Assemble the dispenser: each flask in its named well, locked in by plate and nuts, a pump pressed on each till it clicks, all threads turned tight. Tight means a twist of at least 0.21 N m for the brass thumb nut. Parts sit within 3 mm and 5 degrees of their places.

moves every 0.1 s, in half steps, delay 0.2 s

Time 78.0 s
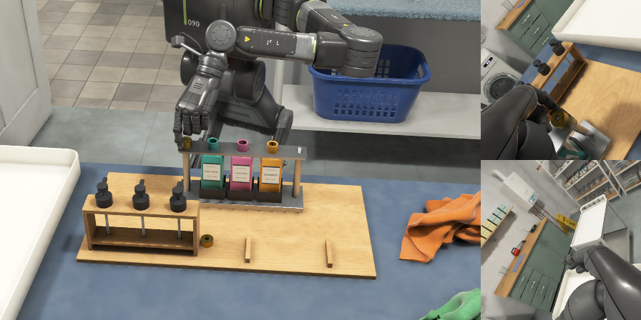C536 R398599569515518403402517488096t515488623i521606624m504606625r487607622l472604602e364626660 L478690538500600500548500588047t515494624i515407625m507456574r490459566l479461560e570649561

L502498534i501513501
L511498528i500515501
L519500518i499513501
L524500504i499506500
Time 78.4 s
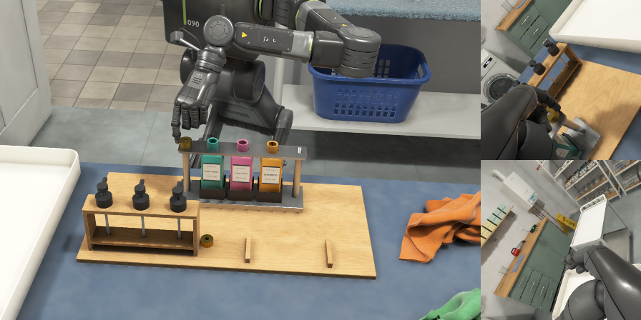C536 R398599570515518403402517488096t515488623i521606624m504606625r487607622l472604602e364626660 L478690544500600500548500588044t515494624i516414625m507456574r490459566l479461560e569649560

L525500492i499498500
L524498482i500495500
L519498477i500494500
L511498470i499492500
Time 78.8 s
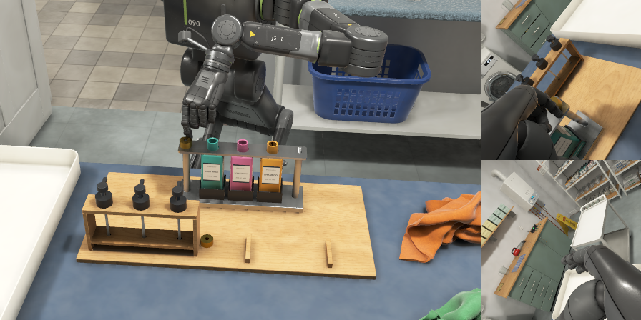C536 R398599570515518403402517488096t515488623i521606624m504606625r487607622l472604602e364626660 L482691544500600500548500588041t515494624i515419625m507456574r490459566l479461560e573649562

L501498469i499490500e500494500
L489500472i499487499
L481500480i500487499
L472500497i501489499
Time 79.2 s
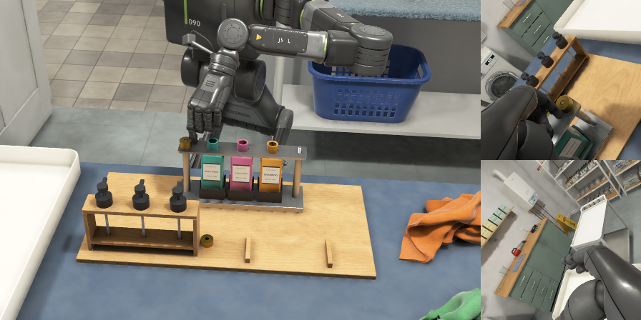C536 R399599570515518403402517488096t515488623i521606624m504606625r487607622l472604602e364626660 L484690539500600500547500588041t515494624i514419626m507456574r490459566l479461560e575649563

L471498509
L475496523
L481496530i501503500
L492496533i501506501
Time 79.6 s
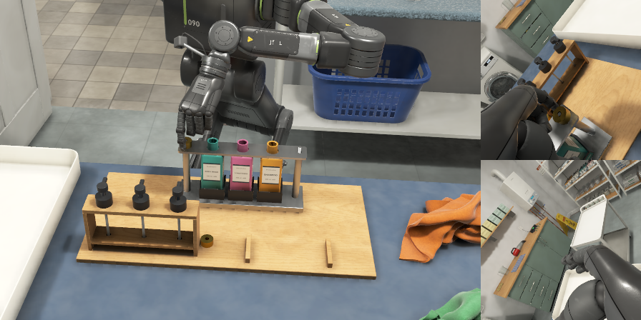C536 R398599569515518403402517488096t515488623i521606624m504606625r487607622l472604602e364626660 L479691538500600500547500588049t515494624i515403624m507456574r490459566l479461560e570649561

L501498531i501509501
L513498526i500511502
L519498518i499512501
L526498504i499508501
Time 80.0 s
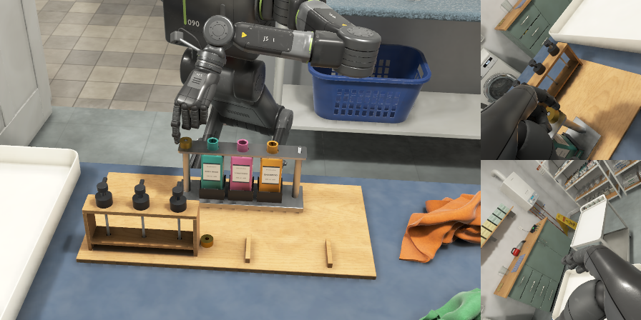C536 R398599570515518403402517488096t515488623i521606624m504606625r487607622l472604602e364626660 L478690544500600500548500588047t515494624i517408625m507456574r490459566l479461560e569649560

L527500493i499505500
L526500481i499501500
L520498474i499497500
L511498470i499493500
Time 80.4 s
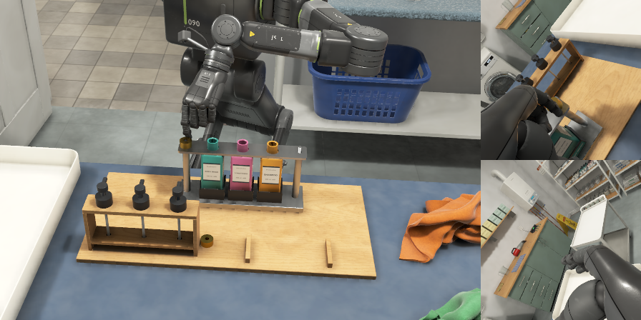C536 R398599570515518403402517488096t515488623i521606624m504606625r487607622l472604602e364626660 L482691544500600500548500588042t515494624i516418626m507456574r490459566l479461560e573649562

L501498471i499491500
L489500474i499489499
L479500482i500488499
L472498497i500489499e475492490
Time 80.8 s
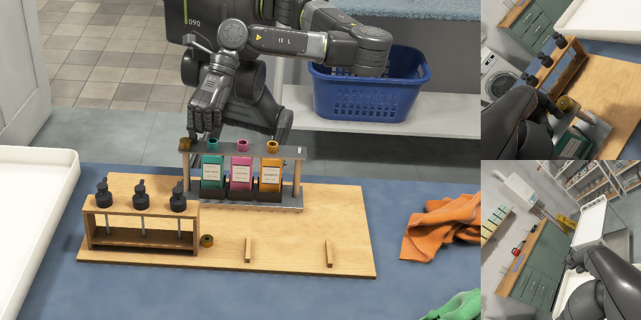C536 R399599570515518403402517488096t515488623i521606624m504606625r487607622l472604602e364626660 L484690538500600500547500588042t515494624i514418626m507456574r490459566l479461560e575650563

L471498509i501492499e475492490
L473496523i502497500e479494491
L477496532i503502501e482494492
L490496533i502506501e491498496
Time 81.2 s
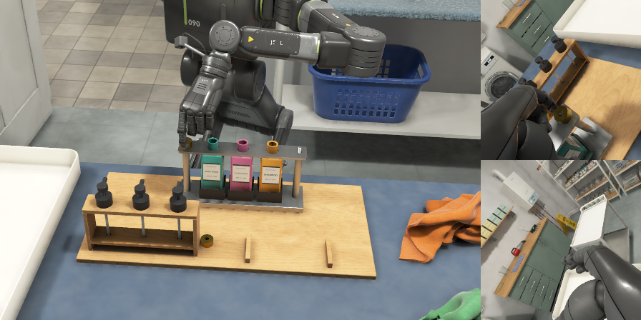C536 R398599569515518403402517488096t515488623i521606624m504606625r487607622l472604602e364626660 L480691538500600500547500588049t515494624i514404624m507456574r490459566l479461560e571649561

L501498531i502510502e500498500
L513500526i500512501
L518498516i499510501
L524498504i498507500
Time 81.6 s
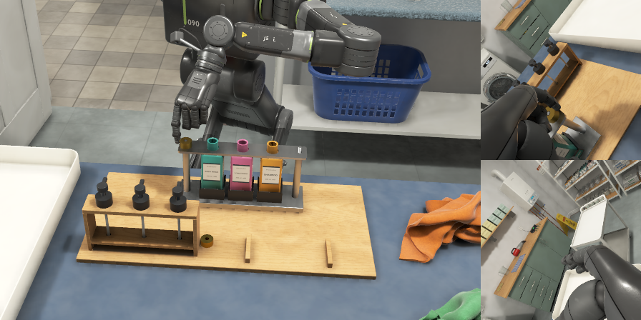C536 R398599570515518403402517488096t515488623i521606624m504606625r487607622l472604602e364626660 L477691544500600500548500588048t515494624i517406625m507456574r490459566l479461560e569648560

L525498494i499503500
L526498481i498500500
L522498472
L513498468i498496500
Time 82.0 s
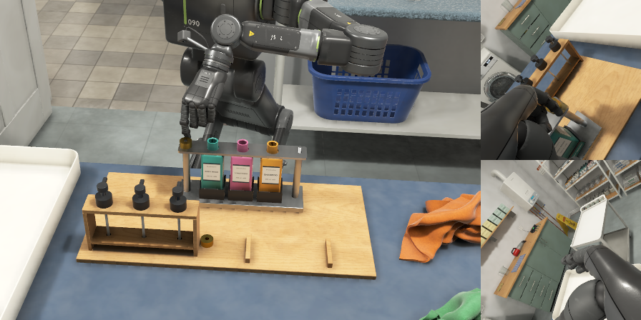C536 R398599570515518403402517488096t515488623i521606624m504606625r487607622l472604602e364626660 L482690544500600500548500588042t515494624i516418626m507456574r490459566l479461560e574649562

L502500468i498492500
L489500474i498490500
L481500480i499488499
L467498483i500489499
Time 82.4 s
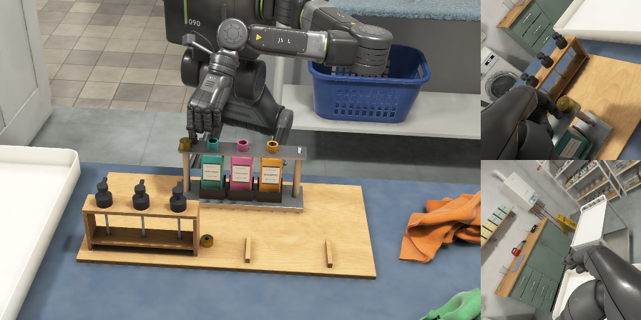C536 R399599570515518403402517488096t515488623i521606624m504606625r487607622l472604602e364626660 L484690539500600500547500588041t515494624i514420626m507456574r490459566l479461560e575649563

L461498485i501492499
L471498493i502498500
Li501503500
Li501505500
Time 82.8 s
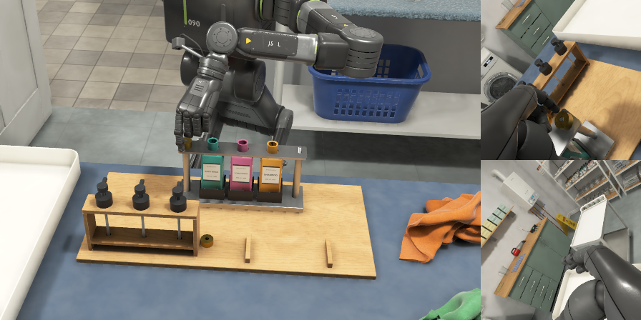C536 R398599570515518403402517488096t515488623i521606624m504606625r487607622l472604602e364626660 L478691535500600500548500588047t515494624i514408625m507456574r490459566l479461560e570649561

hold
hold
Li500501501
L498498500t500496501i500505501
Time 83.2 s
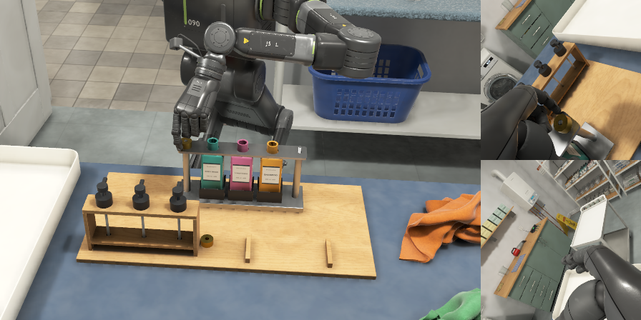C536 R398599570515518403402517488096t515488623i521606624m504606625r487607622l472604602e364626660 L478691535500600500548500588045t515494624i515412625m507456574r490459566l479461560e569649560

L493498487t500491500i500510500
L488498476500494500500t500488500i500511500
L489498482500464500500t500490500i500511500
L495498495500430500500t500492500i500505500e438484482
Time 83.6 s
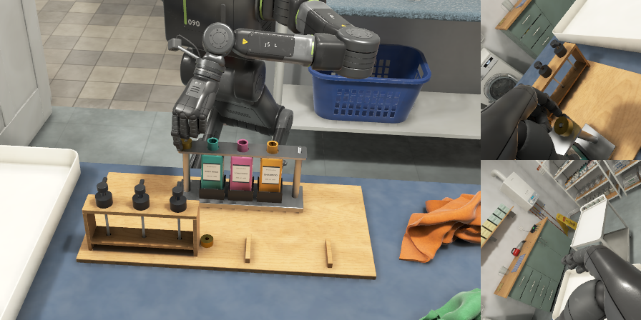C536 R398599570515518403402517488096t515488623i521606624m504606625r487607622l472604602e364626660 L477691533500600500547500588036t515488624i515419625m507456574r490459566l479461560e568649560

L498496500498410500500t500499500i500504500
L500496502498412500500t500498500
L501496504498442499500t501496499i501507499m500500499r500500499l500500499
L503496503500476498500t500499500i500501500m499500500r500501500l500499500
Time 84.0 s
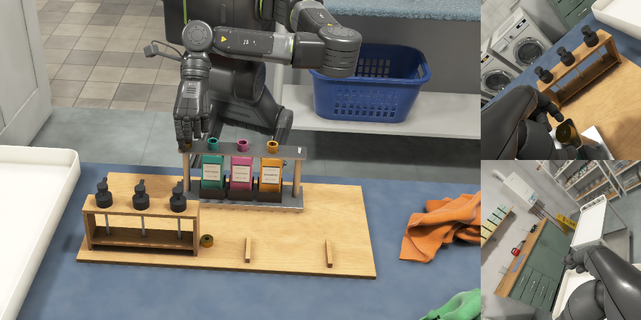C536 R398599570515518403402517488096t515488623i521606624m504606625r487607622l472604602e364626660 L475691531500600500501500600024t515480624i515427625m507456574r490459566l479461560e557647557

Lt500499500i500499500
hold
hold
Lt500495500i500504500l500501500
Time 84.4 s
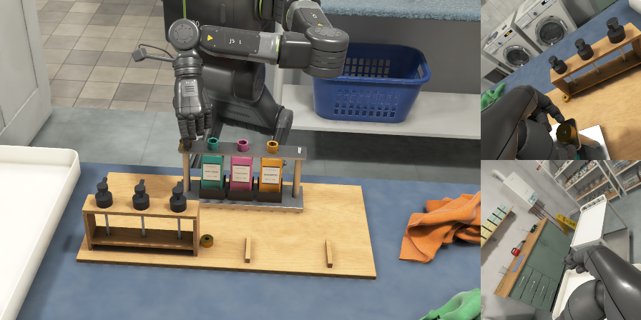C536 R398599570515518403402517488096t515488623i521606624m504606625r487607622l472604602e364626660 L476690532500600500484500599021t515479624i515429625m506456574r490460566l478461560e551647556

hold
Li500505500
Lt500496500i500505500
Lt500496500i500505500
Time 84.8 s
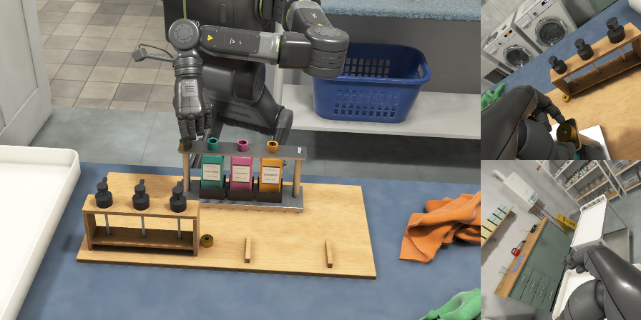C536 R398599570515518403402517488096t515488623i521606624m504606625r487607622l472604602e364626660 L475690532500600500484500599016t515474624i516431625m506456574r490460566l478461560e551647556

Li500505500
Lt500495499i500506499
Lt501483495i502518494m501500497r500499498l501499498
Lt503471489i505529488r500500497
Lt504468486i506532485m500500497r500500497l501499497
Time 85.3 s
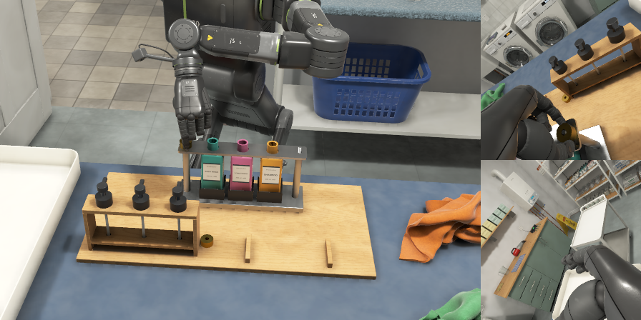C536 R398599570515518403402517488096t515488623i521606624m504606625r487607622l472604602e364626660 L475690532500600500484500599011t515471624i515435626m506456574r490460566l478461559e550647556

Lt504467486i506532485m500500497r500500497
Lm500500497r500500497l500500498
L500498502500510500500i506533485m500500497r500500497l500500498
L500498502500530500500m500500497r500500497l500500498
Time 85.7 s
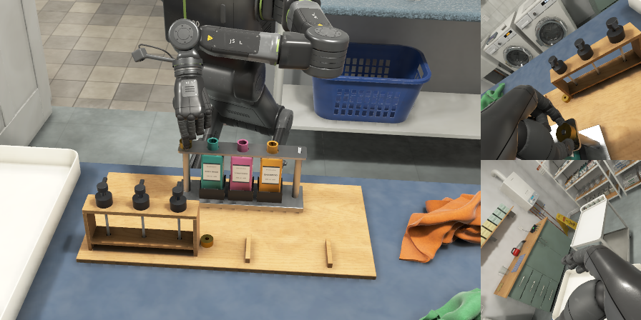C536 R398599570515518403402517488096t515488623i521606624m504606625r487607622l472604602e364626660 L475691532500600500484500599009t515470624i515436625m506456570r490460562l479460556e551647556

L500498502500546500500
L502498501500552502500m500500497r500499497l500499498e550502510
L502498501500552502500
L500498502500550500500m500500497l500499498
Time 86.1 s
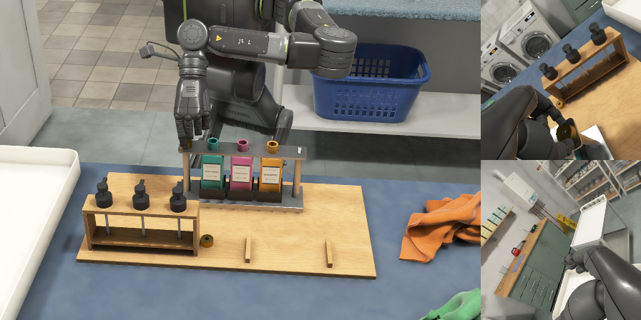C536 R398599570515518403402517488096t515488623i521606624m504606625r487607622l472604602e364626660 L476691532500600500511500599009t515470624i516436625m507456566r490460559l479460554e558648557

L500498502500552500500m500499498r499499498l500499498
L500498502500550500500
L500498502500550500500e536504512
L500498502500550500500m500499499r500498499
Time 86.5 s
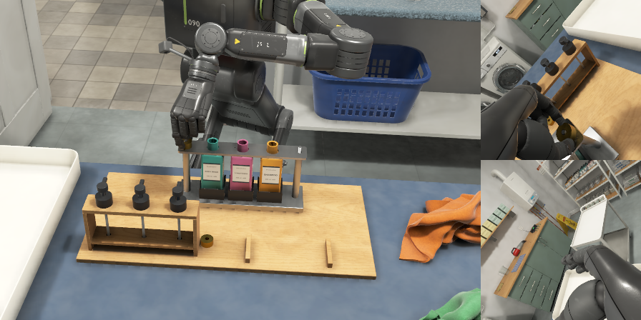C536 R398599570515518403402517488096t515488623i521606624m504606625r487607622l472604602e364626660 L476691532501600500545500589010t515470624i516436625m507455563r490459556l478458551e566649559

L500498502500552500500
L500498502500550502500
L500498502500550502500
L500498502500552500500
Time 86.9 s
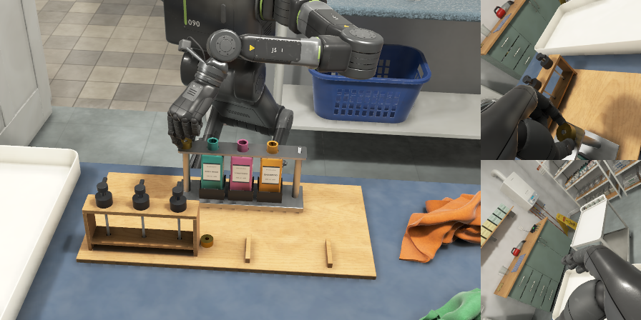C536 R398599570515518403402517488096t515488623i521606624m504606625r487607622l472604602e364626660 L476691531501600500571500571010t516470624i516436625m507455563r490457556l478458551e570650561

L499498502500552500500
L499498502500550500500e500502500
L499498502500550500500
L499498502500552500500
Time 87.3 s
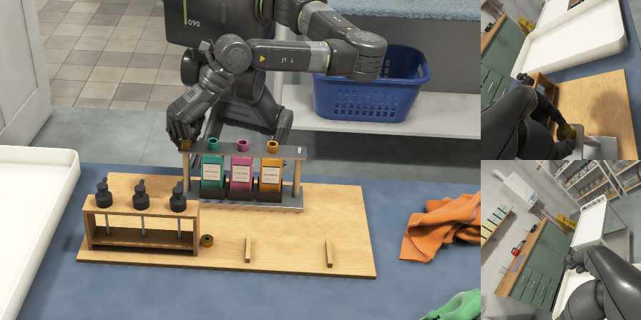C536 R398599570515518403402517488096t515488623i521606624m504606625r487607622l472604602e364626660 L476691531500600500591500541010t516470624i516436625m507455562r490457556l478458551e572652562

L499498504500552500500
L499498504500552500500
L499498504500552498500
L499498504500552498500t498468486i506532485
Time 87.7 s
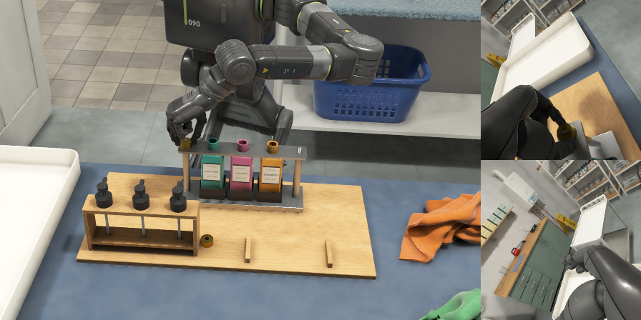C536 R398599569515518403402517488096t515488623i521606624m504606625r487607622l472604602e364626660 L475691531500600500600500503010t519470624i515436625m507455562r490457556l478458551e569654560

L500498506500552500500
L501498506500552500500
L501498504500552498500t495468486e458498488
L501498504500552498500
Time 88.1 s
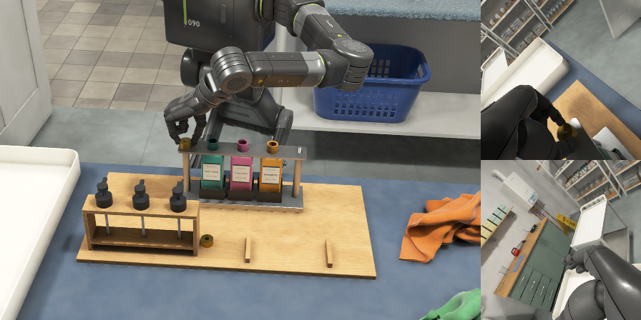C536 R398599570515518403402517488096t515488623i521606624m504606625r487607622l472604602e364626660 L475691531500600500596500472010t521470624i515436625m507455562r490457556l478458551e564656559

L501498504500552498500
L501498504500552500500t492469487
L501498504500552498500
L500498502500552498500t490469486i506532484
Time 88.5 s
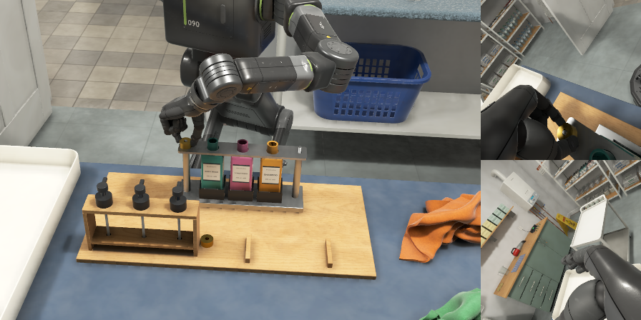C536 R398599570515518403402517488096t515488623i521606624m504606625r487607622l472604602e364626660 L475691532500600500577500436009t523469624i515437625m507455562r490457556l478458551e554656556

L497498497500552500500
L495498495500552500500
L495498495498552499500t490471487e444480499
L495496497498552499500
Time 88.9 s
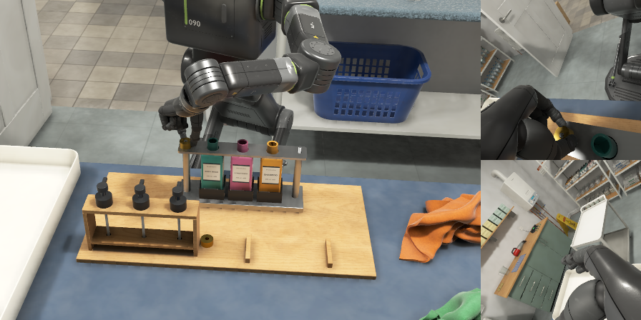C536 R399599570515518403402517488096t515488623i521606624m504606625r487607622l472604602e364626660 L476691532500600501553501415006t523467623i516438625m507455562r490457556l478458551e546656555

L491496496498550500500t498473488i504525488
L487496497498550500500e443474504
L485496498498552500500e446456507
L489496497498552499500t495485493i504521489e447442511
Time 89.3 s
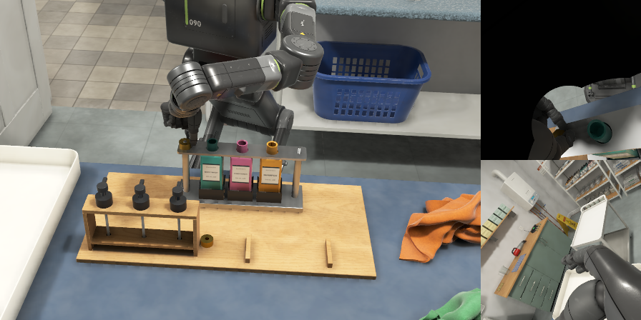C536 R399599570515518403402517488096t515488623i521606624m504606625r487607622l472604602e364626660 L477691532500600501516501401000t525453618i517448622m507455562r490457556l478458551e533652555

L493498496498540500500i504522489e459452510
hold
L500500494498504499500t494491496i504520490
L500498494t493491496i504521489
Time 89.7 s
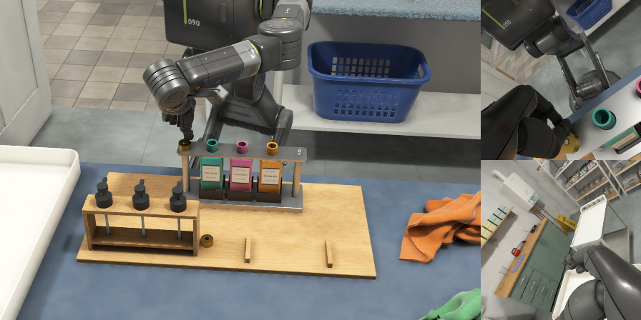C536 R398599570515518403402517488096t515488623i521606624m504606625r487607622l472604602e364626660 L475690533500600501488501401000t526446616i518450622m507455562r490457556l478458551e525643557

Lt493490495i504522488
Lt493490495i505523488
Lt493490494
L500500500500500500500t493489494i505523487
Li505524487
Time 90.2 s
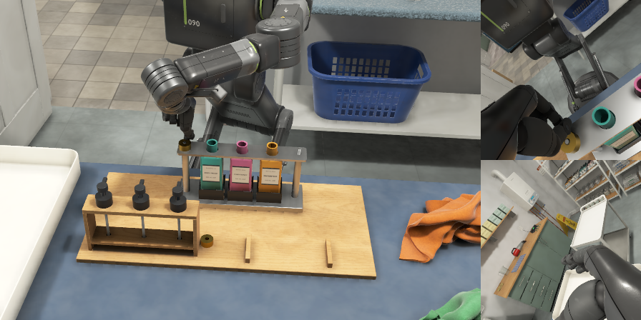C536 R398599570515518403402517488096t515488623i521606624m504606625r487607622l472604602e364626660 L475690533500600500488500401000t527446617i517450623m507455562r490457556l478458551e525643557

Li504523487
Lt493489493
Lt494489492i504523487
L500498494t489514506i497491504m500502512r500503510l501503509
L502492493t489514506e496488501
L500486494t490514505i497492503e495480503
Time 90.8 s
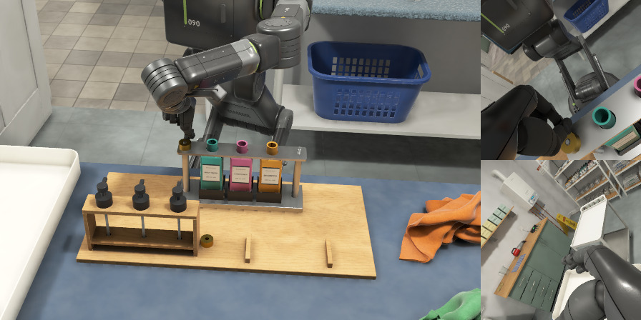C536 R398599570515518403402517488096t515488623i521606624m504606625r487607622l472604602e364626660 L475690533500600501487501401000t527446617i518450623m507455563r490457556l478458551e525643557

L500482494t493512505r500500503e493472506
L501482498t496508503i499501500e493476504
L502478501t498505502i500501499e497476505
L505482503t499501501
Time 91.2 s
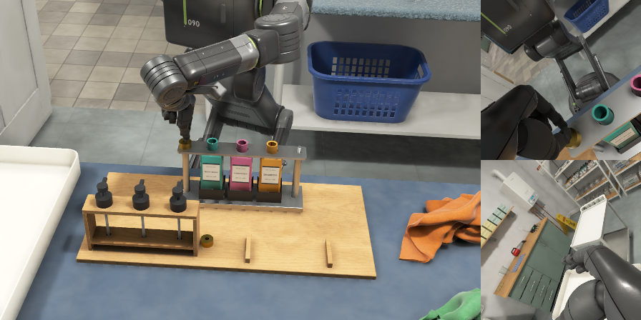C536 R398599570515518403402517488096t515488623i521606624m504606625r487607622l472604602e364626660 L475688532500600501488501401000t518457621i515440627m507457574r490460566l479461560e525640558

Lt499500501i500501499
hold
Lt499498501i500501499
Lt499497500
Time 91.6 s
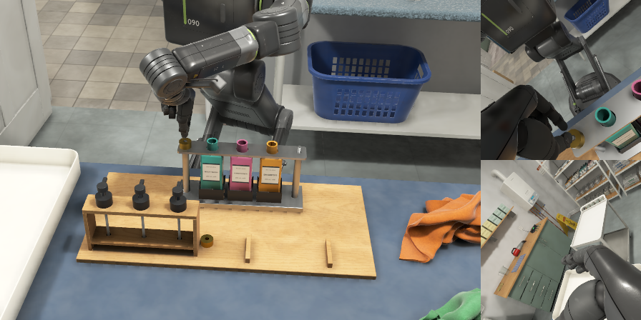C536 R398599570515518403402517488096t515488623i521606624m504606625r487607622l472604602e364626660 L475685532500600500488500401000t516461624i516442626m507457574r490460566l479461560e524637558

Lt499500500
L501498504500496500500t499509500i499495500
L503498503500488500500t500516500i499489500
L502498501500478500500t500519500i499484500
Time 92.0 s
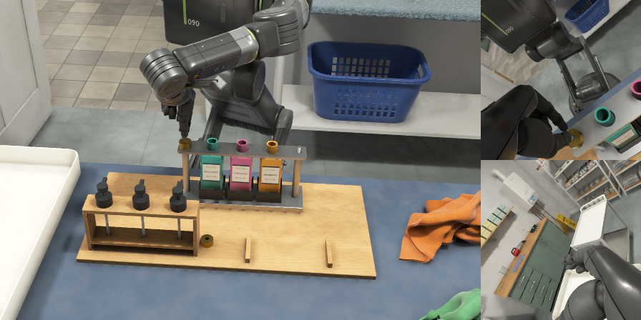C536 R398599570515518403402517488096t515488623i521606624m504606625r487607622l472604602e364626660 L475685532500600500488500401000t515459624i516443625m507457574r490460566l479461560e525637558

L502498501500470500500t500517500i499484500
L502498500500466500500t500511500i500489500
Re500502500 L502498500500462502500i500495500e536494497
L502498501500460502500
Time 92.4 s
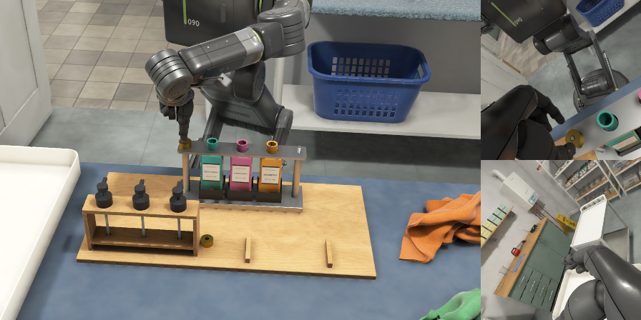C536 R398599570515518403402517488096t515488623i521606624m504606625r487607622l472604602e364626660 L475685532501600500502500400021t515478624i515428625m507456574r490460566l479461560e528637558

L502496501500460500500
L502496501498460500500
L502498501498460500500
L504498501500460502500
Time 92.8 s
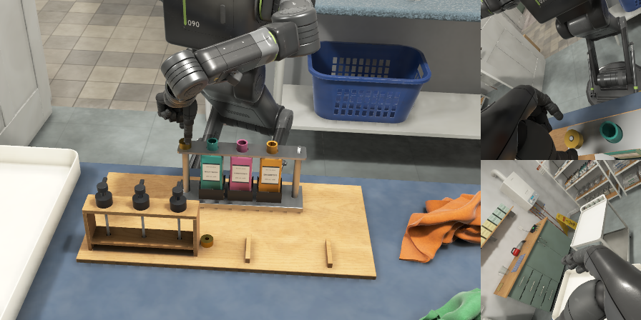C536 R398599570515518403402517488096t515488623i521606624m504606625r487607622l472604602e364626660 L475685532501600501529501404029t515484624i515423625m507456574r490460566l479461560e535636557

L502498500500460502500e542492504
L502498501500460500500e542500502
L500498502500462500500
L502498501500460502500
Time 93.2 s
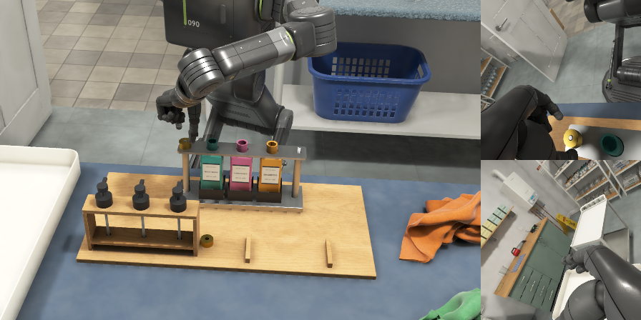C536 R398599570515518403402517488096t515488623i521606624m504606625r487607622l472604602e364626660 L475685532500600500555500416029t515484624i515423625m507456574r490460566l479461560e544635557

L502496500499460502500
L502496501498460500500
L502498501500462500500
L500498502500462500500
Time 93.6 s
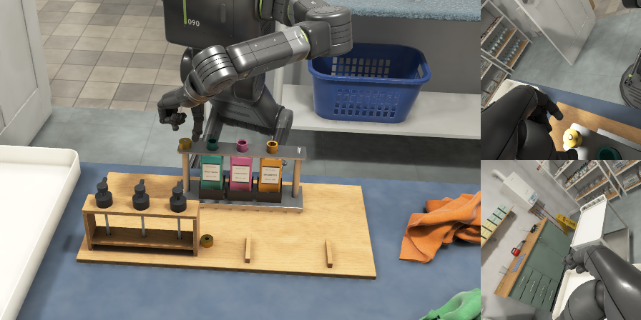C536 R398599570515518403402517488096t515488623i521606624m504606625r487607622l472604602e364626660 L475685532500600500576500435029t515484624i515423625m507456574r490460566l479461560e553635558

L500498502500462500500
L502498501500460500500
L502498501499460502500e532482515
L500498502499460502500
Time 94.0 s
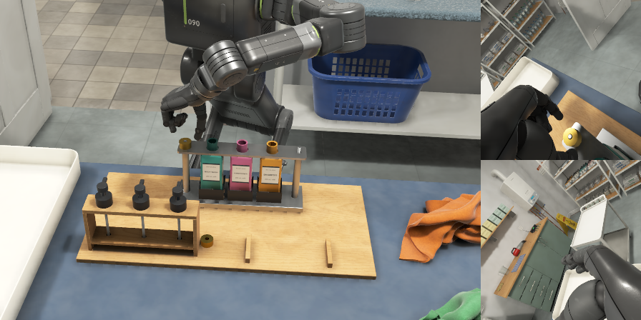C536 R398599570515518403402517488096t515488623i521606624m504606625r487607622l472604602e364626660 L475685532500600500592500461029t515484624i515423625m507456574r490460566l479461560e562634560

L500496502500460500500
L500496502500462500500
L502498501500460500500
L502500501500460500500e514472515
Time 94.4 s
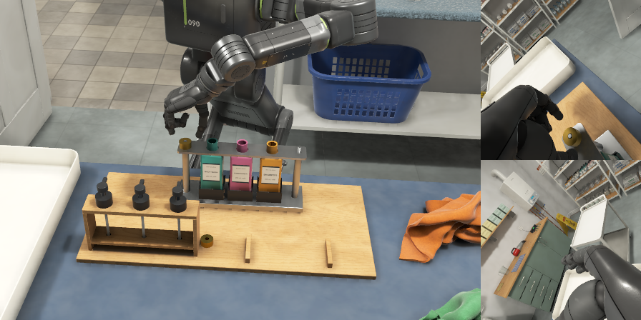C536 R398599570515518403402517488096t515488623i521606624m504606625r487607622l472604602e364626660 L475685532500600500599500485029t515484624i515423625m507456574r490460566l479461560e566630562

L500498502500460500500
L500496502498462500500
L500498502498462500500e505478511
L500498502500460500500e504486507
